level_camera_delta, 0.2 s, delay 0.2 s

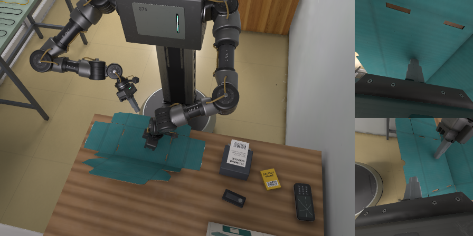R -249 1186 781, 42 71 -56, -21 -53 -82, 0. L -190 1222 612, -35 94 7, -22 0 -98, 0. Base. Camera 1239, -4 85 52, 100 5 0

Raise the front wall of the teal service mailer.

R530526519496502509500 L500506500500500499500 B500500500
